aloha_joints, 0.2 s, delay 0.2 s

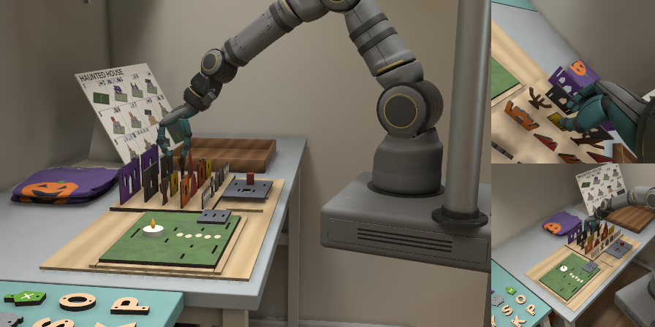R joints 8 25 10 101 21 22 -35, 563 48 119, -4 3 -100, 96 29 -3, 20, tips 13 21 104, 17 53 105, 4 54 105. Torso joints 520. Base. Camera -160 1185 415, 42 -88 -23, -90 -43 -1
[0.146, 0.441, 0.170, 1.761, 0.374, 0.388, -0.604, 0.25, 0.013, 0.021, 0.104, 0.017, 0.053, 0.105, 0.004, 0.054, 0.105, 0.520, 0.000, 0.000, 0.000]

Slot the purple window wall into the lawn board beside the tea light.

[0.194, 0.731, 0.119, 1.258, 0.321, 0.593, -0.633, 0.09, 0.012, 0.025, 0.104, 0.017, 0.053, 0.105, 0.004, 0.054, 0.105, 0.520, 0.000, 0.000, 0.000]
